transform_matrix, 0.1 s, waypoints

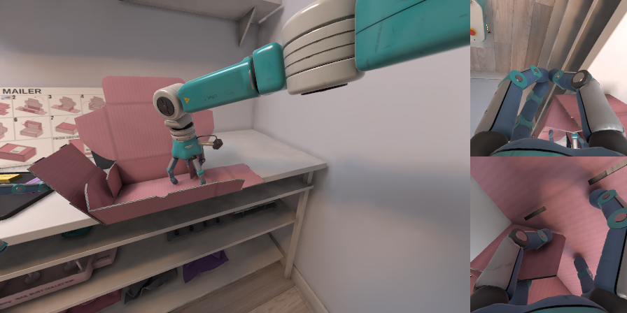R 600 -69 824, 19 -12 -97, -23 96 -16, 48, tips 0 -4 121, 61 0 123, 0 58 123, -11 0 123. L 423 228 859, 24 -13 -96, 48 88 0, 4, tips 0 9 123, 9 0 123, 0 -9 123, -99 0 106. Base. Head -21 23. Camera 162 -33 1057, 86 -33 -39, -36 -93 0
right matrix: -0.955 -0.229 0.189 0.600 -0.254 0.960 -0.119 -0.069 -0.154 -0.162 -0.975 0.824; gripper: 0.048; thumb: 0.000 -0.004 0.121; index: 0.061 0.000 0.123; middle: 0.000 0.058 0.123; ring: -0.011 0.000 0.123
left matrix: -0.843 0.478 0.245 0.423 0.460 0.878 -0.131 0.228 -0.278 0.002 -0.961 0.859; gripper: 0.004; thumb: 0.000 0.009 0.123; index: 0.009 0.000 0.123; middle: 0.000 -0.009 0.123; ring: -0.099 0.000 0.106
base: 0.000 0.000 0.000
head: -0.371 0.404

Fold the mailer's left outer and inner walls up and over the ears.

right matrix: -0.956 -0.222 0.190 0.600 -0.248 0.961 -0.124 -0.070 -0.155 -0.166 -0.974 0.813; gripper: 0.032; thumb: 0.000 0.004 0.117; index: 0.061 0.000 0.124; middle: 0.000 0.058 0.124; ring: 0.003 0.000 0.115
left matrix: -0.897 0.281 0.341 0.424 0.264 0.960 -0.097 0.181 -0.354 0.003 -0.935 0.864; thumb: 0.000 0.008 0.123; middle: 0.000 -0.008 0.123; ring: -0.100 0.000 0.105
base: 0.000 0.000 0.001
head: -0.370 0.389
